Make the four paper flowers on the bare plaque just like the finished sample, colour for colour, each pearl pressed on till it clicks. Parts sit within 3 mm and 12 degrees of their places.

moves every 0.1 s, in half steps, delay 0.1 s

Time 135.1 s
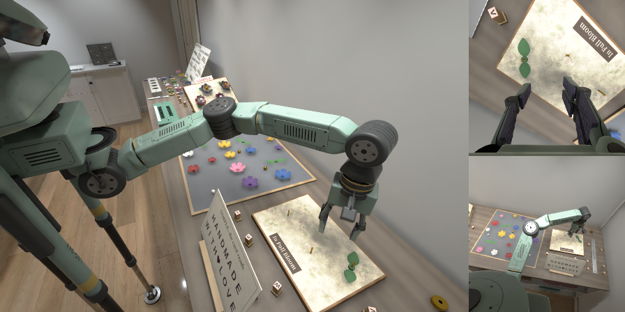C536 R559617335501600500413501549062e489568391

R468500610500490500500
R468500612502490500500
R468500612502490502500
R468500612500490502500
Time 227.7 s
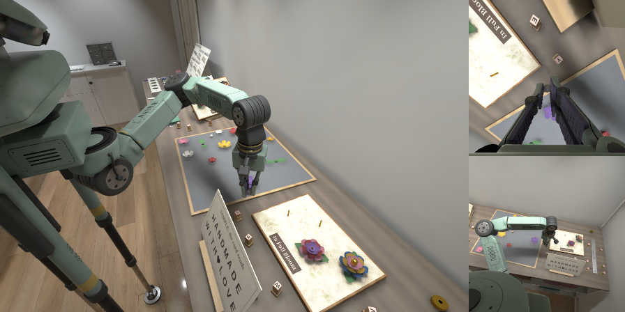C536 R509616364499600501403499526011e454563435

R576500411
R574500410
R577500409
R574502414
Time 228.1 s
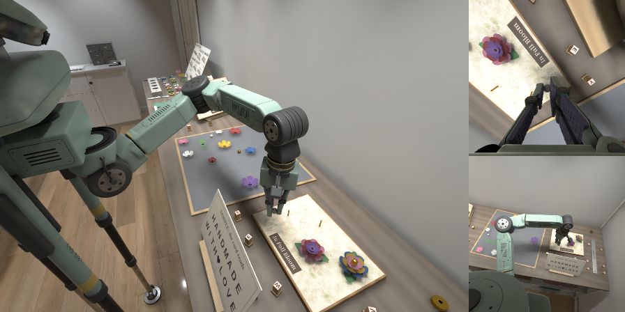C536 R525616346499600500403499526011e472562418

R569504424
R560508437
R551514450
R533516471
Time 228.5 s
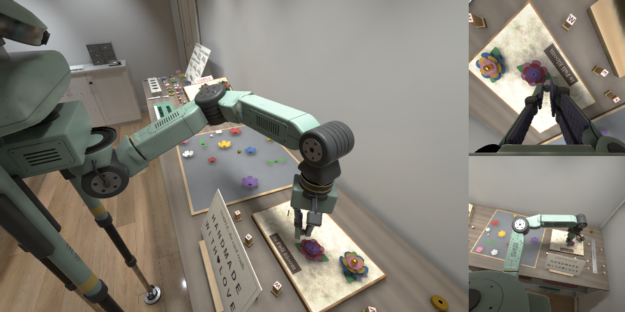C536 R539616330499600501403499526011e484564400

R517516486
R506510497
hold
hold
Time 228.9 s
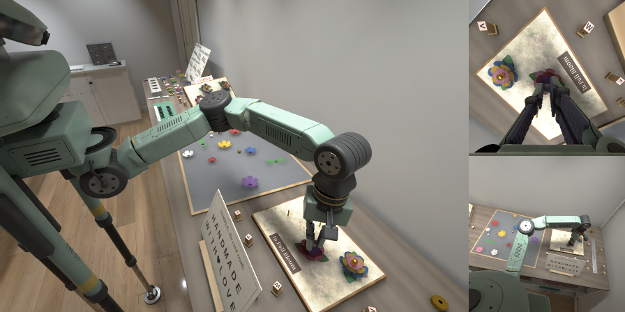C536 R544619326500600500403500526011e487566395

hold
R500508500
R500516500
R500516500
R500510500
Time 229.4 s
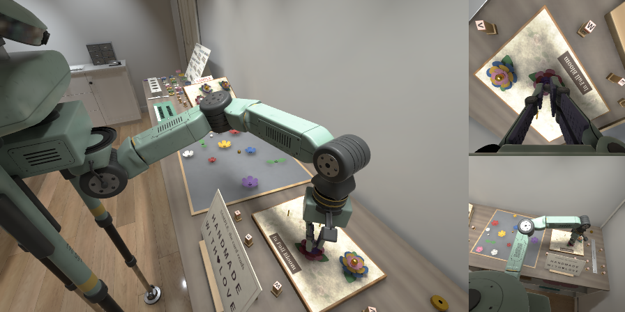C536 R544621326500600500403500526011e487567395

R500506500
R500508500
R500516500
R500522500
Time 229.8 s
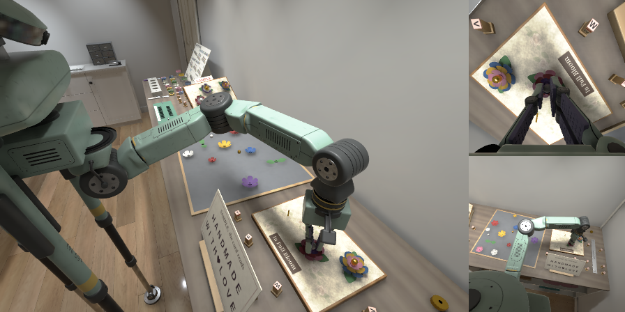C536 R544622325500600500403500526011e487568395

R500522500
R500526502
R502528502
hold
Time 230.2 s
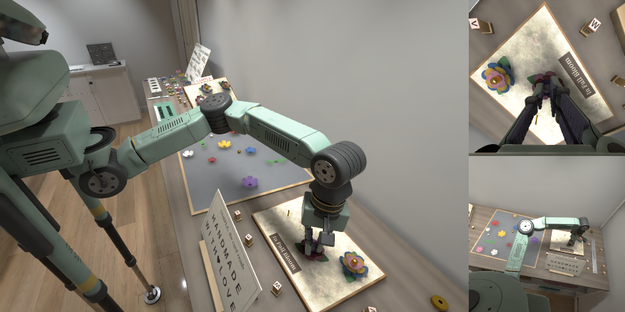C536 R544623325501600500403501526011e487568396

hold
R502512502
R500500502
R500498502
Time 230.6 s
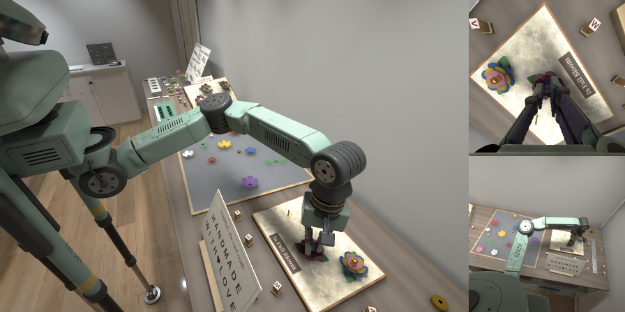C536 R544623325501600500403501526011e487568396

hold
hold
R500496500500502500511
hold
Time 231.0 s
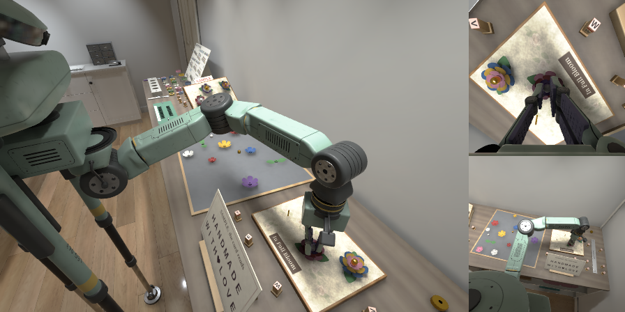C536 R544623325500600500403500526011e487568396

hold
hold
R500500500
hold
hold
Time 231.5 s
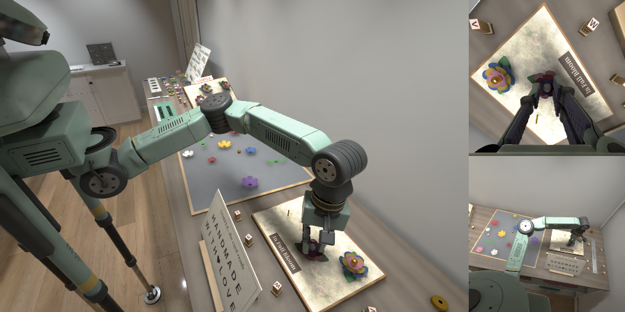C536 R544623326500600500404500527022e487568396

hold
R500488500
R498476504500498500518
R486466521
R472464546500496500500
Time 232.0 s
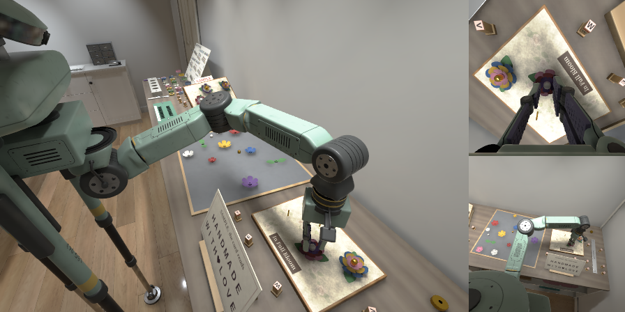C536 R543620326500600500403500526024e487567396

R455474572500492500500
R444486591500488502500
R437498601500486502500
R436502603500486502500
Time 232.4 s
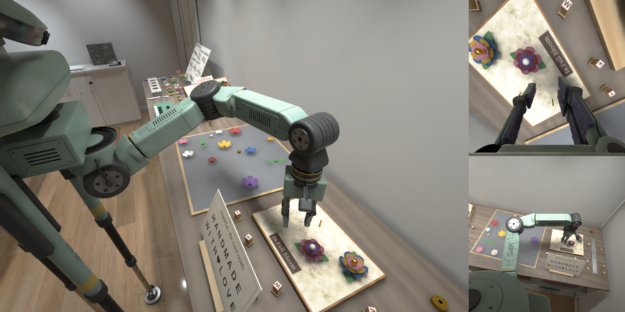C536 R534615341501600500402501520040e479563409

R435502600500486502500
R434502602502486502500
R436502603502486502500
R437504601500486502500
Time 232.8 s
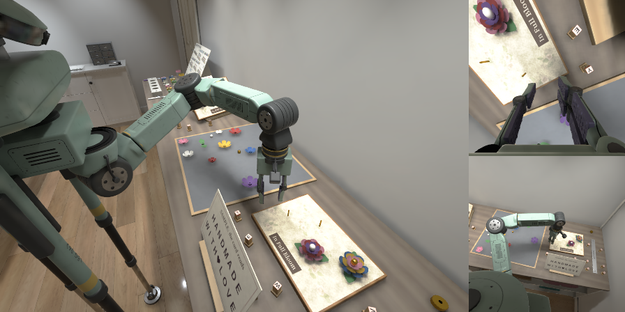C536 R520616362501600500401501510040e462562428

R437504601500486502500
R437502601500486502500
R436502603500486502500
R434502604500486502500e390508544
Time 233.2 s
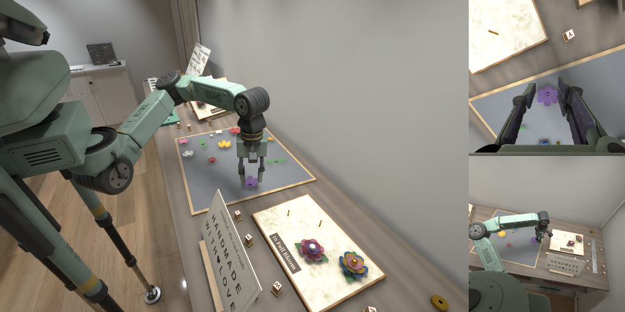C536 R507616383501600499400501500040e443564441

R434502604502486502500
R437502601502486500500
R436504603500486500500
R436502603500488502500
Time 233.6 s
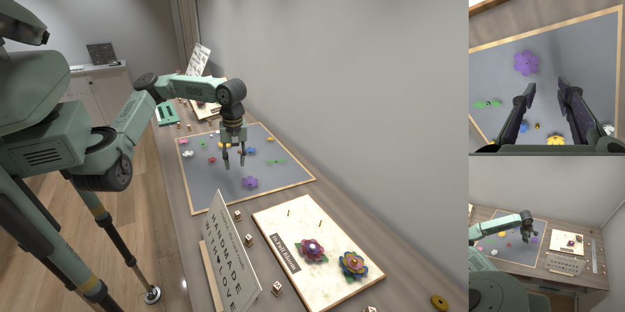C536 R494617404501600500400501490040e420566450

R434502602500486502500
R434502602502486502500
R437502601502486500500
R437502601502486500500e413510488
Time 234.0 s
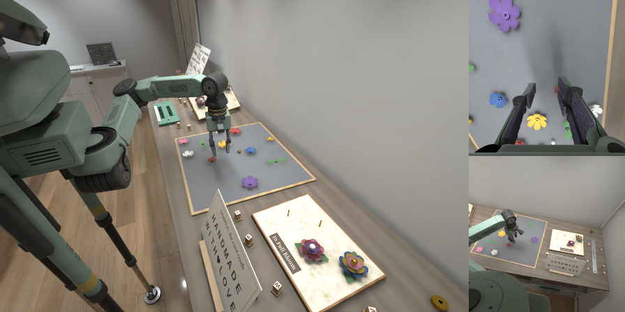C536 R481617425500600499402500481040e398571452

R437502601500486502500e412488478
R434502602500486502500e422480473
R437504601502486500500
R439508597502488500500
